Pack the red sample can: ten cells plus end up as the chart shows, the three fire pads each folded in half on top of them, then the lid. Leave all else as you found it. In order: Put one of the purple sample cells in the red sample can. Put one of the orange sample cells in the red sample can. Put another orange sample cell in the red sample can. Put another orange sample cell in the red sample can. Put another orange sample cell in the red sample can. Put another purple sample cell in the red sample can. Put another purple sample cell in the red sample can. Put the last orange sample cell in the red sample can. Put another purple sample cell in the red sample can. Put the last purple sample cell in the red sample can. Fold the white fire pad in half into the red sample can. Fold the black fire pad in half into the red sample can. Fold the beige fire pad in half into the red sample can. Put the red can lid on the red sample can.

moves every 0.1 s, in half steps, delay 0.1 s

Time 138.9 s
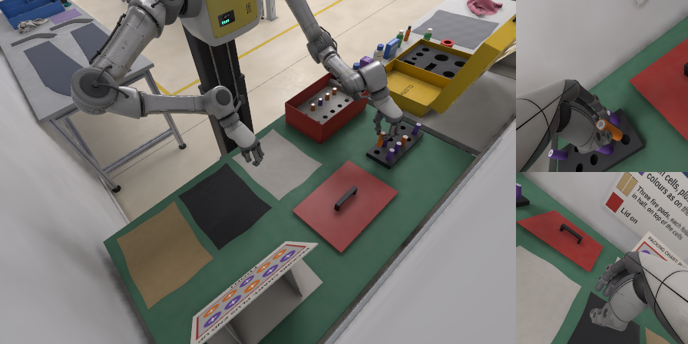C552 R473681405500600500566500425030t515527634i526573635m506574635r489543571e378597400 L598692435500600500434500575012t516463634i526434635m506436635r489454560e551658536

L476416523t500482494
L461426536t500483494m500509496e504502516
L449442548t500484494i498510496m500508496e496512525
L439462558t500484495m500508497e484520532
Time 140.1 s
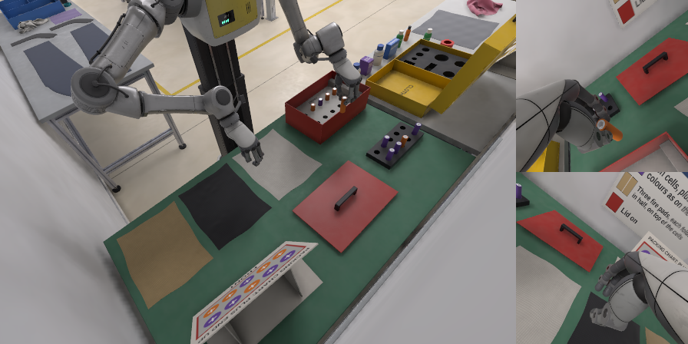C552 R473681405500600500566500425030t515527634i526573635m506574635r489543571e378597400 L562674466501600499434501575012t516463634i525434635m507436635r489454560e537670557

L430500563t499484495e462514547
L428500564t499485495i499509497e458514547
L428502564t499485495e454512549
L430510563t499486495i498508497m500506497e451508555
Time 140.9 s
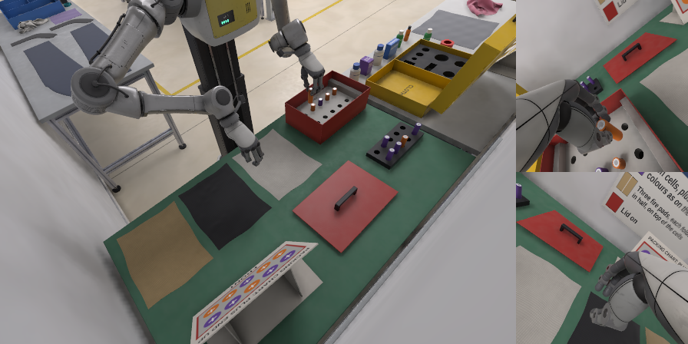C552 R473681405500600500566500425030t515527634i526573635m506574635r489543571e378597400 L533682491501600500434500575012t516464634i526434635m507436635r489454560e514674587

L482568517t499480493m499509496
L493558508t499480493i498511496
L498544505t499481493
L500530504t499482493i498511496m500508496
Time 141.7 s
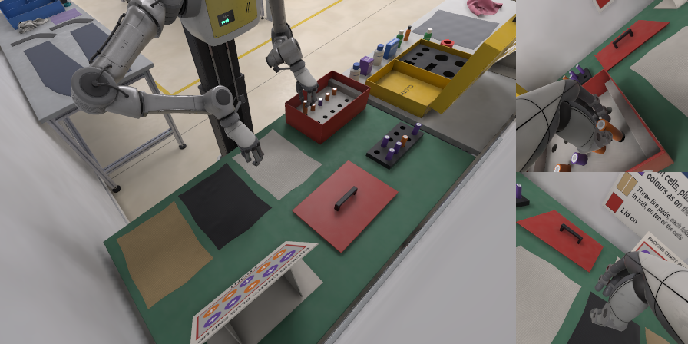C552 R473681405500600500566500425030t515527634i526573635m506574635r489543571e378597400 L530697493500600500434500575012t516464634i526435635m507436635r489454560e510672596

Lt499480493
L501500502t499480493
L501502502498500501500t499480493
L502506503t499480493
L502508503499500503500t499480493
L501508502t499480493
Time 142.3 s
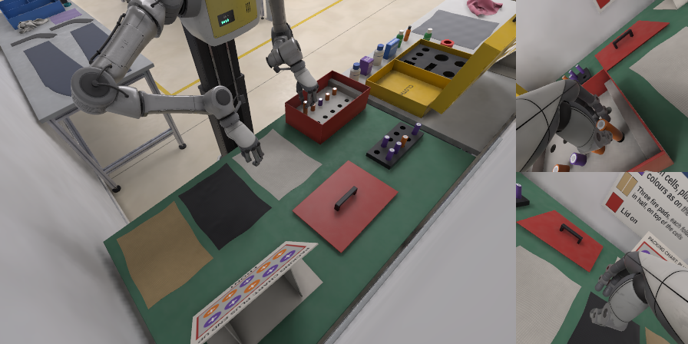C552 R473681405500600500566500425030t515527634i526573635m506574635r489543571e378597400 L531699493499600500434500575012t516464634i526435635m507436635r489454560e510672597

L501506502t499480493
L499508503t499480493
L499508503t498480493
L499508503t498480493m500508497
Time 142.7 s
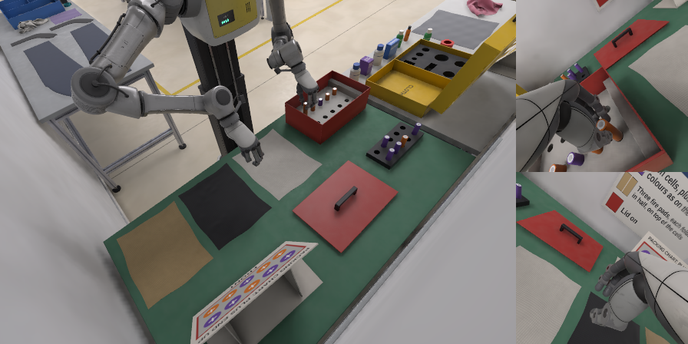C552 R473681405500600500566500425030t515527634i526573635m506574635r489543571e378597400 L531701493498600500434499576012t516464634i526435635m507436635r489454560e510671598

L502512503t498480493
L502516503t498480493
L499520503t498481493
L499524503t498481493
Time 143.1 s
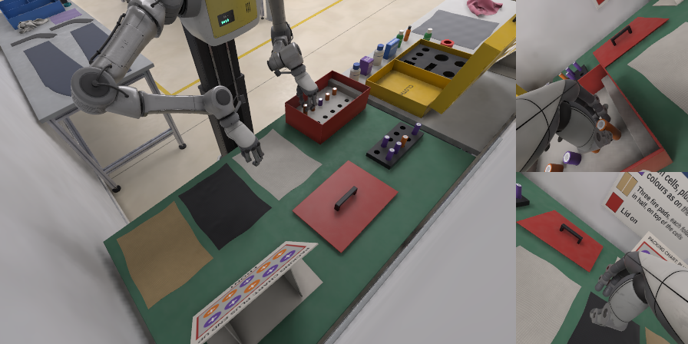C552 R473681405500600500566500425030t515527634i526573635m506574635r489543571e378597400 L531704493499600500434499576012t516464634i526435635m507436635r489454560e509671598

L499522503t498481493
L500520504t498481494e506498506
L500516504t498481494
L501510502t498481494
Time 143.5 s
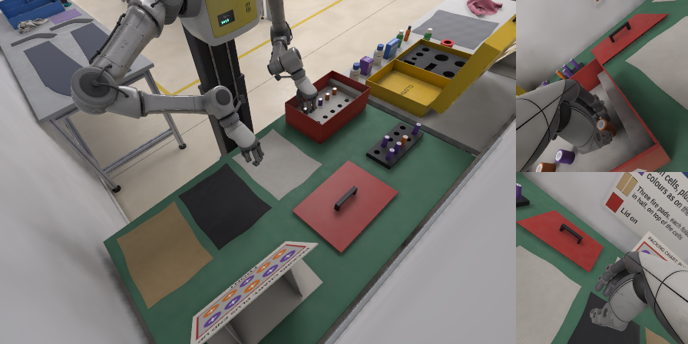C552 R473681405500600500566500425030t515527634i526573635m506574635r489543571e378597400 L531708493499600500434499575012t516464634i526435635m507436635r489454560e509671599

Lt498481494
L499500503t498482494m500507497
L499500503t498483494i498510497
Lt498483494
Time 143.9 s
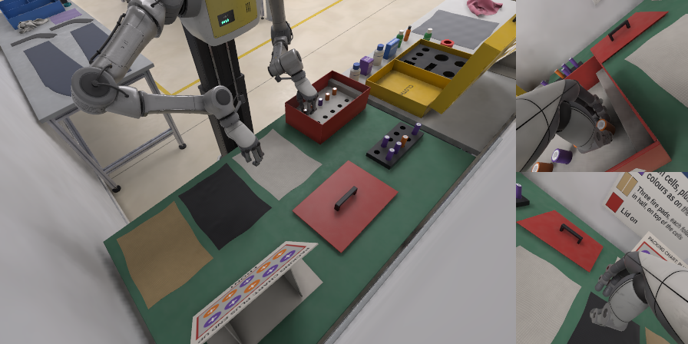C552 R473681405500600500566500425030t515527634i526573635m506574635r489543571e378597400 L531710493499600500434499575012t516464634i526435635m507436635r489454560e509671600

Lt498488496i498507498m500505498
Lt499497499i499502499m500501499
Lt500501500i500499500m500499500
hold
Li500499500m500499500
Lt500501500m500499500
Lt500503500i500497500m500496500
Lt499506500i500494500m500493500r500501504
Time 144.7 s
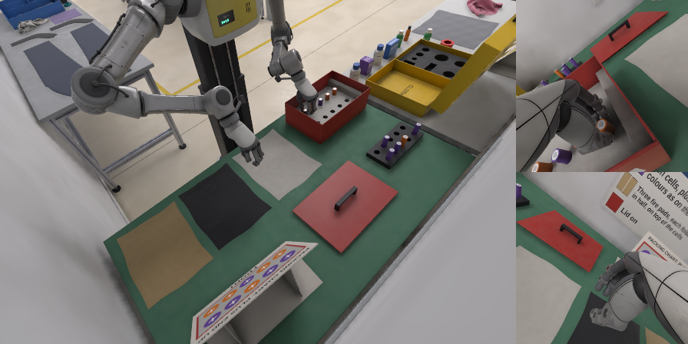C552 R473681405500600500566500425030t515527634i526573635m506574635r489543571e378597400 L531710493499600500434499575017t516466634i526432635m507433635r489454560e509671600

Lr500501506
Lt500503500i500498500m500497500r500501507
Lr500501506
Lr500501505
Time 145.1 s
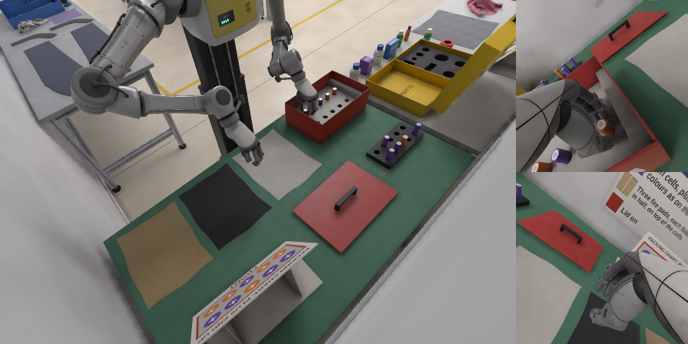C552 R473681405500600500566500425030t515527634i526573635m506574635r489543571e378597400 L531710493498600500434499575028t515471634i526427635m507427635r489455566e509671600

Lr500501503
Lr500501502
hold
L499496503
L499488503
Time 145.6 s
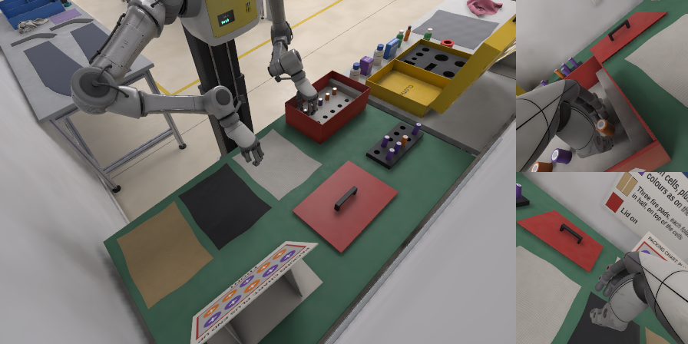C552 R473681405500600500566500425030t515527634i526573635m506574635r489543571e378597400 L531710493499600500434499575027t515471634i526428635m507427635r489457571e509671600

L499476503
L501460502
L504444502
L512428498
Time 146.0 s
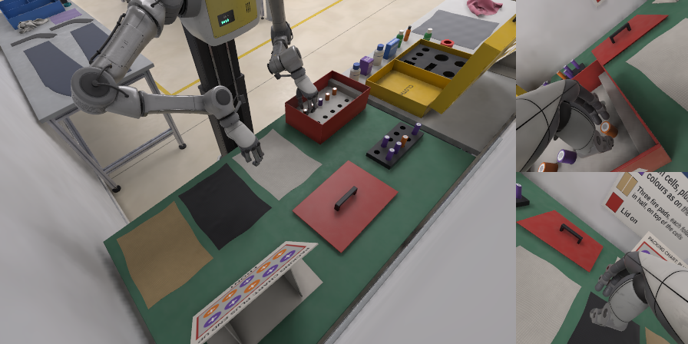C552 R473681405500600500566500425030t515527634i526573635m506574635r489543571e378597400 L531703493498600499434499575027t515471634i526428635m507427635r489457571e510671598

L527420494e534508462
L549428486e554506453
L571444478e564502450
L585466475e568498454
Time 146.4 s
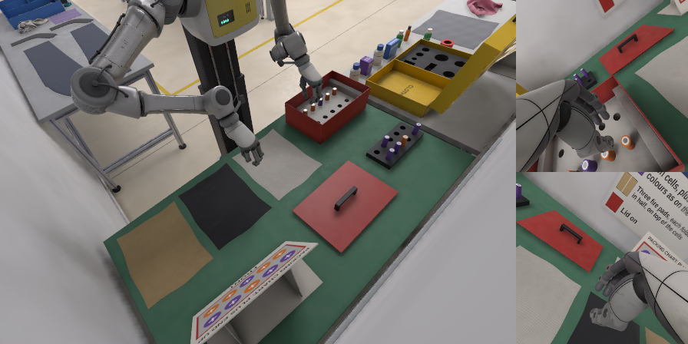C552 R473681405500600500566500425030t515527634i526573635m506574635r489543571e378597400 L536690491499600499434500576027t515471634i526428635m507427635r489457571e516672592

L591486474e567492464
L594494472e566488470
L595496473e562484472
L593498473e560484473
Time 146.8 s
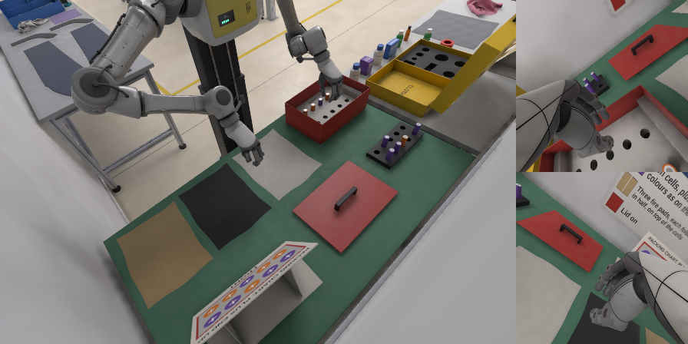C552 R474681405500600500566500425030t515527634i526573635m506574635r489543571e378597400 L558685484498600500435499576027t515471634i526428635m507427635r489457571e533670582

L594498472
L594498472
L595498473
L595498473498500497500
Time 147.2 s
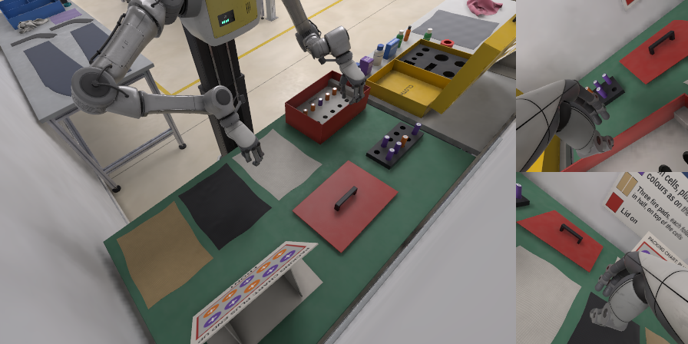C552 R474681405500600500566500425030t515527634i526573635m506574635r489543571e378597400 L576685478498600500435499576027t515471634i526428635m507427635r489457571e543667578

L594498472
L593500473
L594500472
L594498472501498497500
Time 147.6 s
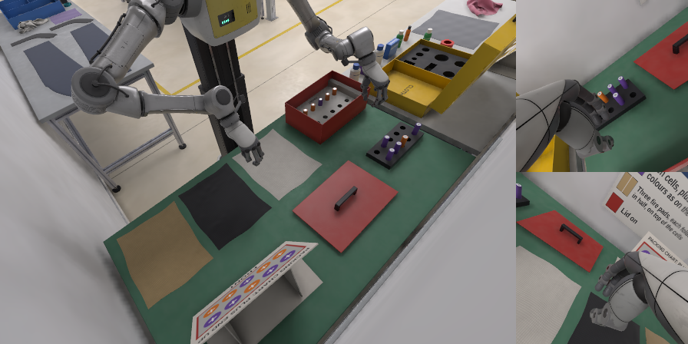C552 R474681405500600500566500425030t515527634i526573635m506574635r489543571e378597400 L598685471499600500435499576027t515471634i526428635m507427635r489457571e556660569

L593498473
L593500473
L595500473
L595500473498500497500
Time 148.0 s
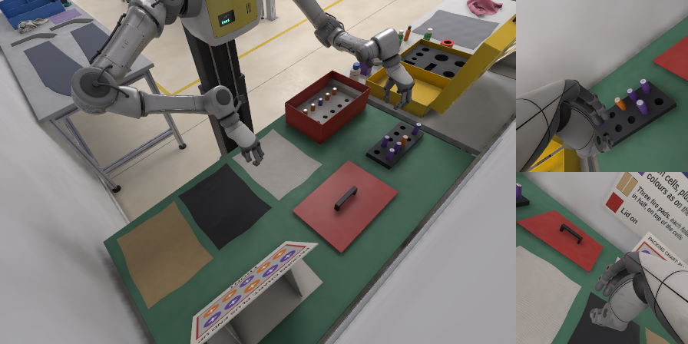C552 R474681405500600500566500425030t515527634i526573635m506574635r489543571e378597400 L616685465499600501434499575027t515471634i526428635m507427635r489457571e563655562

L591508474
L582528474
L571548478
L546566488
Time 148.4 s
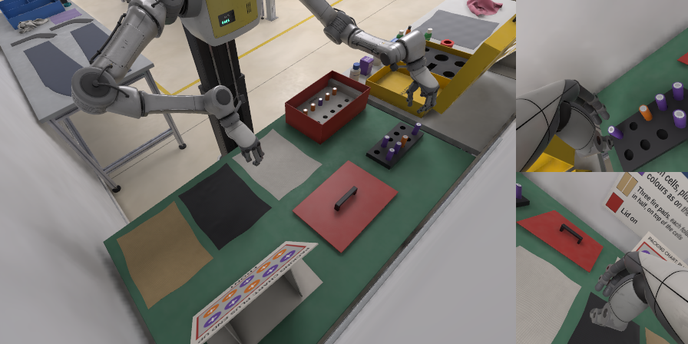C552 R474681405500600500566500425030t515527634i526573635m506574635r489543571e378597400 L638689458499600500434499576027t515471634i526428635m507427635r489457571e572645548

L521572497
L505564502
L498550504
L498538504
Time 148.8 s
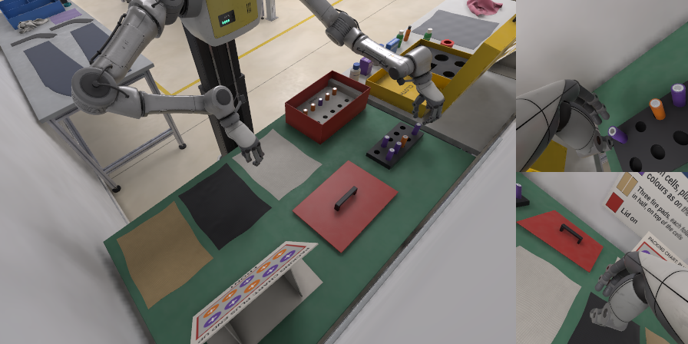C552 R474681405500600500566500425030t515527634i526573635m506574635r489543571e378597400 L643702457499600500434499575027t515471634i526428635m507427635r489457571e571645544

L498530504
L497524502
L498520504
L499510503
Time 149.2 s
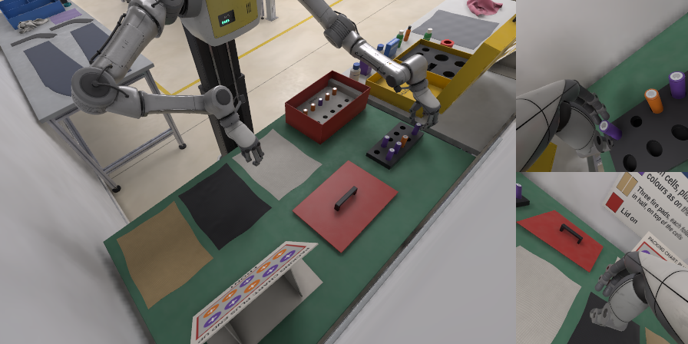C552 R474681405500600500566500425030t515527634i526573635m506574635r489543571e378597400 L643709457500600500434500575027t515471634i526428635m507427635r489457571e569646542

hold
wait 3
Lt500498500i499502500m499502500
Lt501495500i499505500m499505500
Lt501495500i500505500m500505500
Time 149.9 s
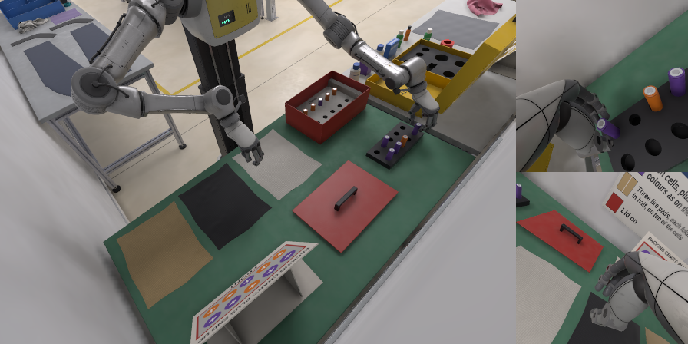C552 R474681405500600500566500425030t515527634i526573635m506574635r489543571e378597400 L643710457500600500434500575027t515471634i526428635m507428635r489457571e569646541

Lt501495500i500505500m500505500
Lt501496500i500505500m500505500
Lt501496500i500501500m500504500
Lt501493497i499504498m500503498r500500499
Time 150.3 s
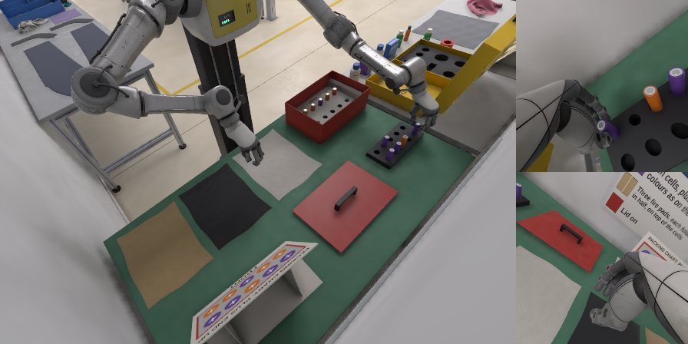C552 R474681405500600500566500425030t515527634i526573635m506574635r489543571e378597400 L643710457500600500434500575015t516466635i526434636m507435636r489457571e569646541

Lt502481493i498510496m500507496r500500497
Lt502480492i498511496m499508495
Lt501481494r500500497
Lt501480493i498512496m500508496r500500497
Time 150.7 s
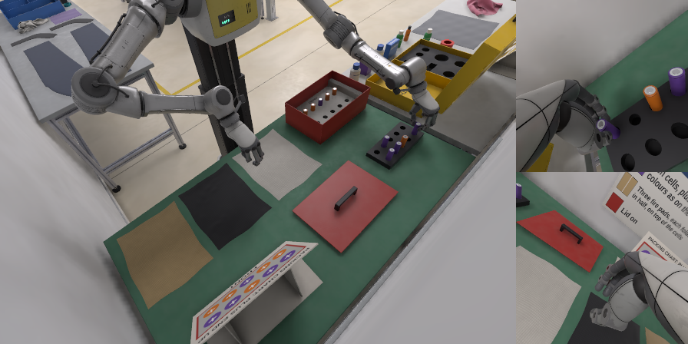C552 R474681405500600500566500425030t515527634i526573635m506574635r489543571e378597400 L643710457500600500434500575012t516463633i526434635m506436634r489457569e569646541

Lt501480493i498513496m500508497r500500497
Lt501480493r500500497
Lt501481493m500507497r500499497
Lt501481493i498512496r500499497
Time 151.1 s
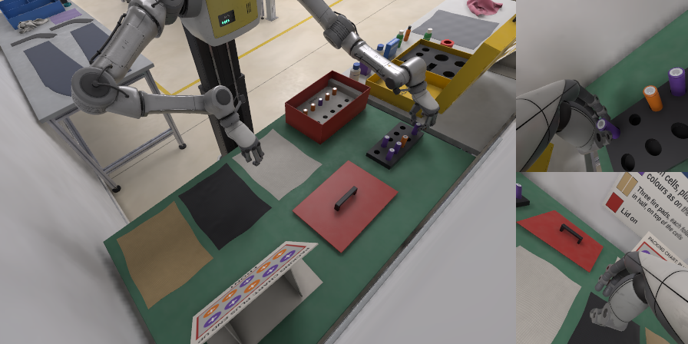C552 R474681405500600500566500425030t515527634i526573635m506574635r489543571e378597400 L643710457500600500434500575011t516463633i526434636m506436634r489457565e569646541

Lt501482494r500499497
L497496502t501483494i498511496m500506497r500499498
Lt500483494r500499498
Lt500484494r500499499
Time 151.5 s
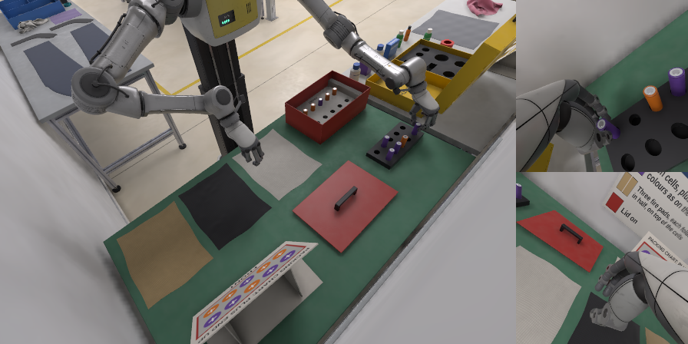C552 R474681405500600500566500425030t515527634i526573635m506574635r489543571e378597400 L642710457500600500434500575012t516463633i526434635m507436634r489455561e569646541

Lt500484495m500505498r500498499
Lt500484495
L499492503t500484494
L499482503t500483494
L499474503t500484495
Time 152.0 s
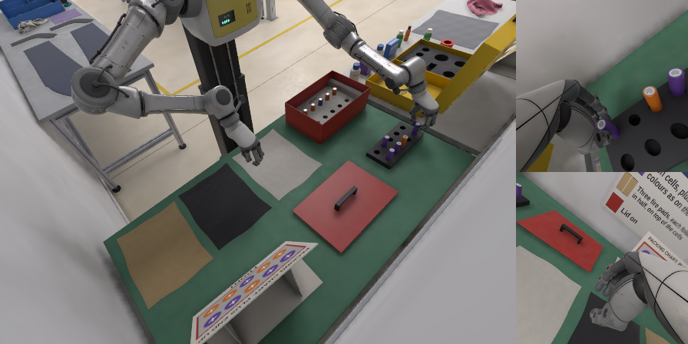C552 R474681405500600500566500425030t515527634i526573635m506574635r489543571e378597400 L642709457500600500434500575012t516463634i526434635m507436634r489453560e569646542

L498470501t500484495
L498464501t500482494m499506498
L498458501t501480492i497512495m499507497
L498446504t501477491i497514495m499508496
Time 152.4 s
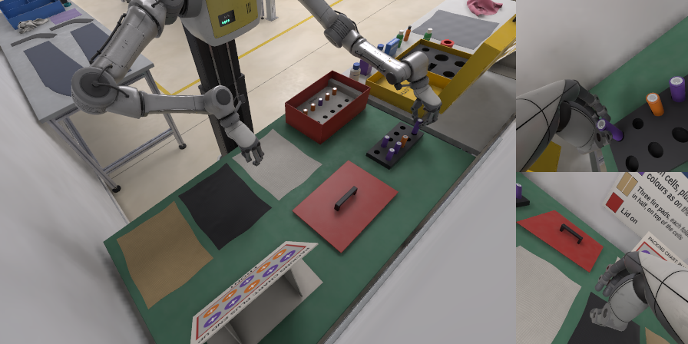C552 R474681405500600500566500425030t515527634i526573635m506574635r489543571e378597400 L642703457500600500434500575012t516463634i526434635m506436634r489453560e570646544

L498432504t501476491m500509496
L493422508t501476490i497516494
L486416515t501476490e521486525
L474420526t501477491
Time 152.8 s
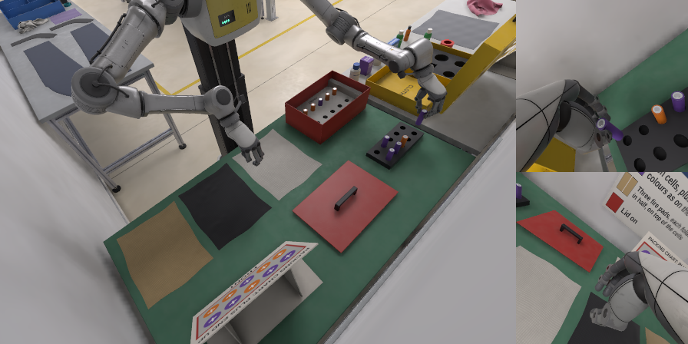C552 R474681405500600500566500425030t515527634i526573635m506574635r489543571e378597400 L642691457501600500434500575011t517462633i526433635m506437634r489453560e572644547

L459430537t501478491
L447448548t501478491m500508496
L440466557t500479492
L436480562t500479492m500507497
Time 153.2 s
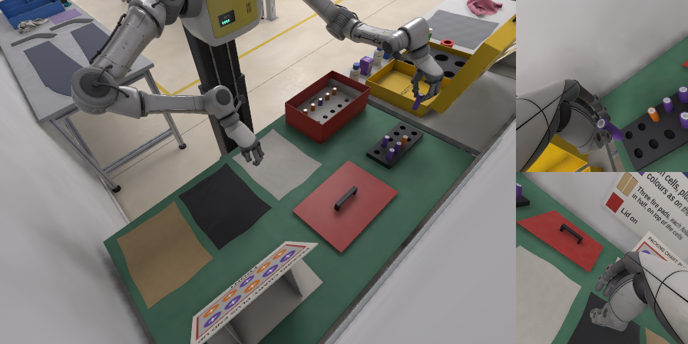C552 R474681405500600500566500425030t515527634i526573635m506574635r489543571e378597400 L634676464501600500434501575011t517462633i526433635m506437634r489453560e573646558

L434492563t500480492i497515494
L434498563t500480492
L433500564t500480493i497515495
L433500564t500479492
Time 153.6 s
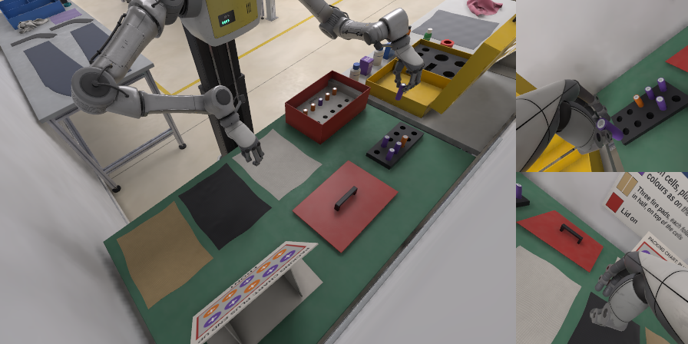C552 R474681405500600500566500425030t515527634i526573635m506574635r489543571e378597400 L621674477501600500434501575011t516462633i526433635m506437634r489453560e568651573

L433500564t500479492
L434500563t500479492i497516494
L434500563t500480492
L433500564t500480492
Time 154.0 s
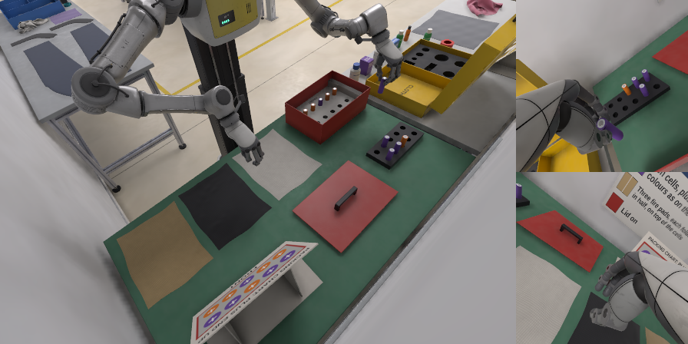C552 R474681405500600500566500425030t515527634i526573635m506574635r489543571e378597400 L605673492501600499434501575011t516462633i526433635m506437634r489453560e557656590

L433502564t499480492i497515494
L433506561t499480492
L433514561t499480492
L441534554t499479492
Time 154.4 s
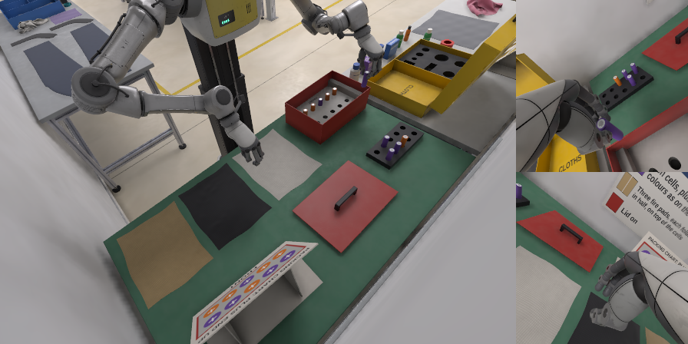C552 R474681405500600500566500425030t515527634i526573635m506574635r489543571e378597400 L591674505501600500434501575011t516463633i526434635m506437634r489453560e546658604

L454554545t500478491i497515494
L471566530t500478491i497516494
L486570515t499478491
L494560506t499478491
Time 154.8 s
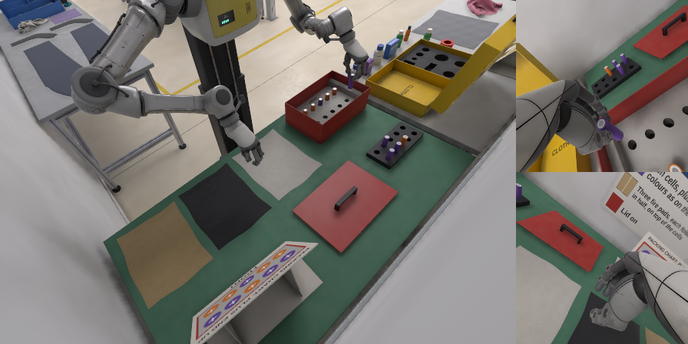C552 R473681405500600500566500425030t515527634i526573635m506574635r489543571e378597400 L583684513500600500434500575011t516463633i527434635m506437634r489453560e536659611

L497548502t499478492i496516494
L498534501t499478492
L499524503t499478492
L499514503t499478491
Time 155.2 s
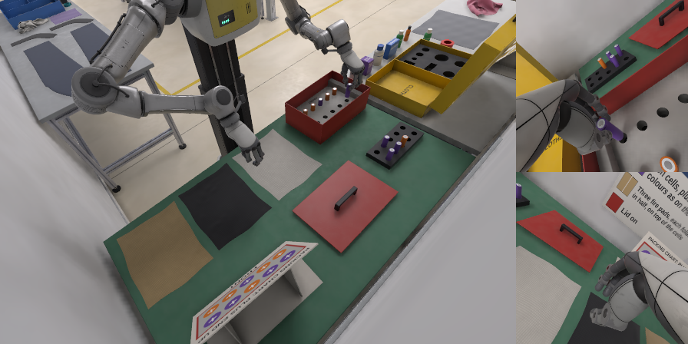C552 R474681405500600500566500425030t515527634i526573635m506574635r489543571e378597400 L582696513500600500434500575011t516463633i526434635m506437634r489453560e530661612

Lt499478492
Lt499479492
Lt499479492
Lt499479492
L499500503t499479492
L498504504497500499500t499479492
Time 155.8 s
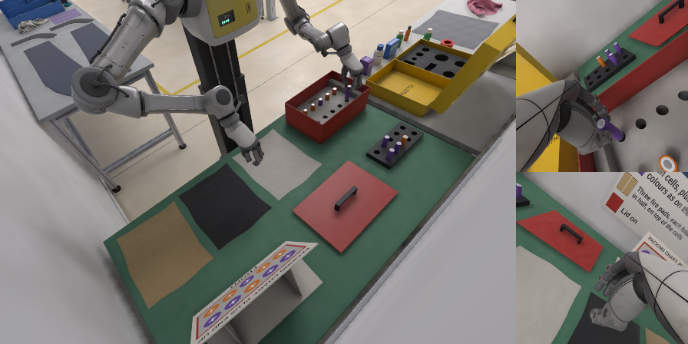C552 R474681405500600500566500425030t515527634i526573635m506574635r489543571e378597400 L582697513500600500434500575011t516463633i526434635m506437634r489453560e530661612

L498506504496500498500t499479492m500506498
L499506503t499479492
L498508501t498479492
L498508501t498479492
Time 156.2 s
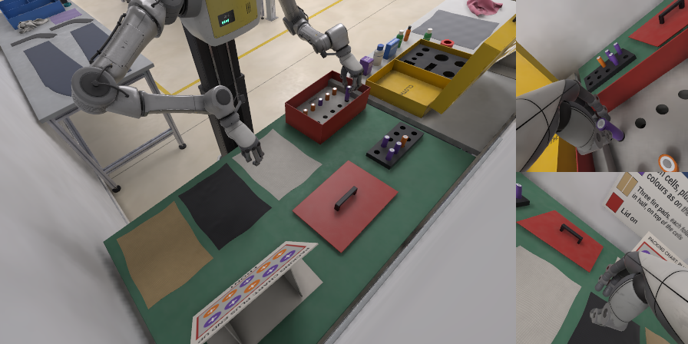C552 R474681405500600500566500425030t515527634i526573635m506574635r489543571e378597400 L582699513501600499434502575011t516463633i526434635m506437635r489453560e528662612

L499508503t498480492
L499508503t498480492i497516494
L499510503t498480492
L499516503t498480492
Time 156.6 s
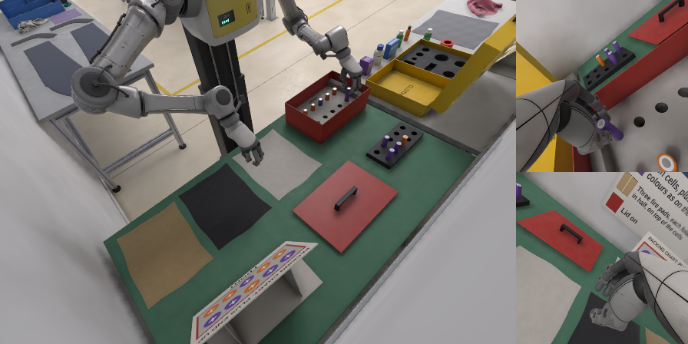C552 R474681405500600500566500425030t515527634i526573635m506574635r489543571e378597400 L582701513501600498434502575011t516463633i526434635m506437634r489453560e527662612

L498520501t498480492
L498522501t498480492
L499522503t498480492
L498520501t498479492i496516494
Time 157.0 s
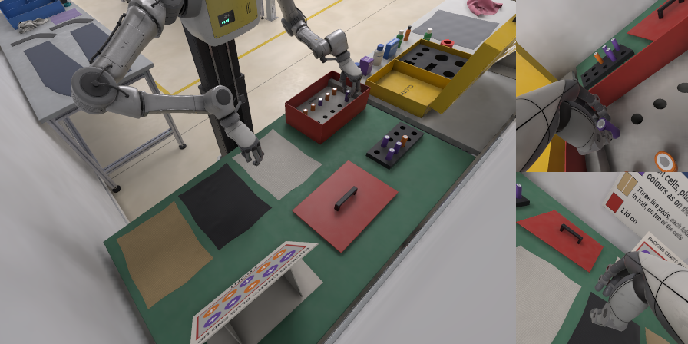C552 R474681405500600500566500425030t515527634i526573635m506574635r489543571e378597400 L582706513501600499434502575011t516463633i527434635m506437635r489453560e526663612

L497518502t498479492
L499512503t497487496i497513496m501502499
L499508503t497486495i497514495m501503499
Lt497483494i497515494m500504498
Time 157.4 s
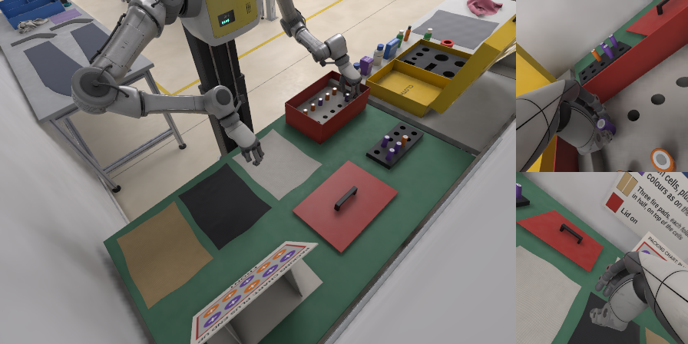C552 R474681405500600500566500425030t515527634i526573635m506574635r489543571e378597400 L582709513501600498434502575011t516463633i526434635m507437635r489453560e524663611

Lt497486495i497513495m500502499
Lt497484495i497514495m500504499
Lt497486496i498513496m501503499
Lt498493498i499506498m500501499
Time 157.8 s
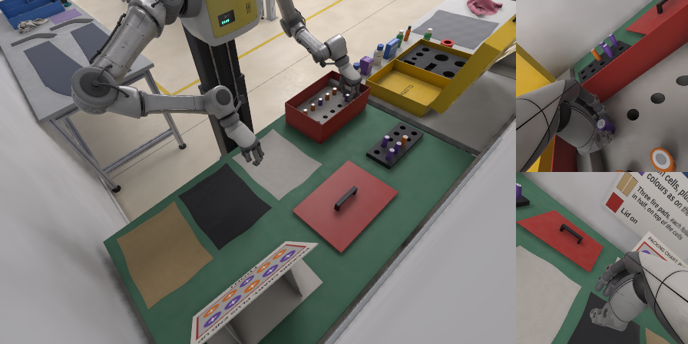C552 R474681405500600500566500425030t515527634i526573635m506574635r489543571e378597400 L582710513501600498434502575012t516463633i526434635m506437635r489453560e524663611

Lt500500499i500500499m500500499
Li499499500
Lt500501500m500499500
Li499500500
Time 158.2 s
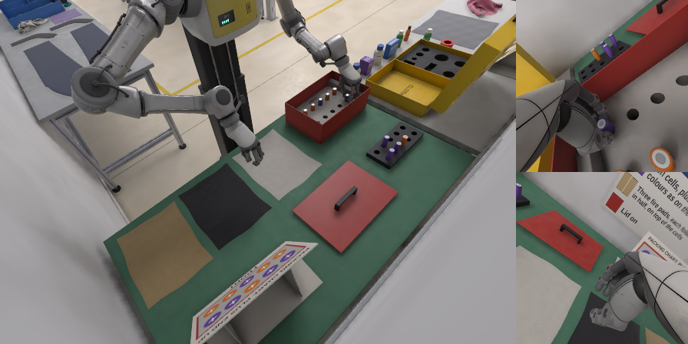C552 R474681405500600500566500425030t515527634i526573635m506574635r489543571e378597400 L582710513501600499434502575014t516465633i526431635m506436634r489453560e524663611

Lt500501500i500499499m500498500
Lt499504500i500497500m500495501
Li500496500
Lt500502500i500498500m500497500
